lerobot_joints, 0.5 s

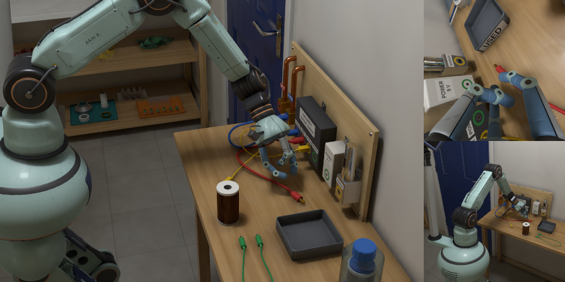R joints 9 45 95 -75 41 -47, 547 -258 73, 16 -68 -71, -12 70 -70, 25, tips 0 26 111, 15 9 147, -16 9 147. Torso joints 277. Base. Camera -37 -1307 920, 28 80 -53, 93 -35 -3
{"j1.pos": 9.1, "j2.pos": 44.7, "j3.pos": 94.6, "j4.pos": -74.5, "j5.pos": 41.2, "j6.pos": -47.2, "grip.pos": 17, "thumb_x.pos": 0.0, "thumb_y.pos": 25.7, "thumb_z.pos": 111.0, "index_x.pos": 15.0, "index_y.pos": 9.0, "index_z.pos": 146.7, "middle_x.pos": -15.6, "middle_y.pos": 9.1, "middle_z.pos": 146.7, "t1.pos": 277.2, "forward.pos": 0.0, "left.pos": 0.0, "turn_left.pos": 0.0}

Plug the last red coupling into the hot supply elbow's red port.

{"j1.pos": 8.7, "j2.pos": 48.1, "j3.pos": 92.8, "j4.pos": -75.2, "j5.pos": 41.3, "j6.pos": -46.2, "grip.pos": 17, "thumb_x.pos": 0.0, "thumb_y.pos": 25.5, "thumb_z.pos": 110.3, "index_x.pos": 14.3, "index_y.pos": 9.0, "index_z.pos": 146.9, "middle_x.pos": -15.3, "middle_y.pos": 8.9, "middle_z.pos": 146.6, "t1.pos": 277.2, "forward.pos": 0.0, "left.pos": -0.1, "turn_left.pos": 0.0}
